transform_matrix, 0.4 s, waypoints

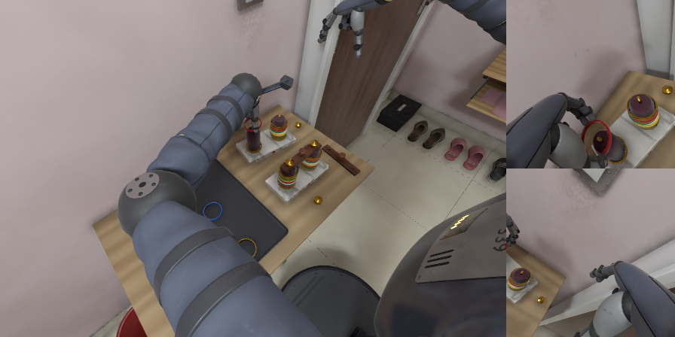R 540 -360 323, 0 0 -100, 100 0 0, 96, tips 15 -12 123, 24 105 124, 6 106 125, -10 40 66, -22 39 60. L 623 -111 147, -5 -11 -99, -90 43 0, 52, tips 15 -11 124, 24 -77 125, 6 -79 125, -10 -41 59, -21 -41 54. Base. Camera 209 222 645, 45 -35 -82, -65 -76 -3
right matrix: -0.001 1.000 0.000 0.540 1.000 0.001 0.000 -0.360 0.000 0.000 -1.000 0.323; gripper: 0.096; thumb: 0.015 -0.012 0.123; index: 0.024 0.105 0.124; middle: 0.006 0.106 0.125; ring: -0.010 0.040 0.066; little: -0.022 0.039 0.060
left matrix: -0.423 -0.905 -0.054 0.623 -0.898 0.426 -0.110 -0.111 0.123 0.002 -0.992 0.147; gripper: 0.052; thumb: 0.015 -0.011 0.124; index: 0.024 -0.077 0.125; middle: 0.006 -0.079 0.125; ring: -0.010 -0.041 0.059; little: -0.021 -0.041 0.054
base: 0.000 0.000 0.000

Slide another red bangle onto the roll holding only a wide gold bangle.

right matrix: -0.001 1.000 0.002 0.540 1.000 0.001 0.000 -0.360 0.000 0.002 -1.000 0.323; middle: 0.005 0.106 0.125; little: -0.021 0.039 0.060
left matrix: -0.424 -0.904 -0.053 0.624 -0.898 0.427 -0.110 -0.114 0.123 0.001 -0.992 0.094; gripper: 0.038; thumb: 0.016 -0.018 0.124; index: 0.024 -0.074 0.126; middle: 0.006 -0.075 0.125
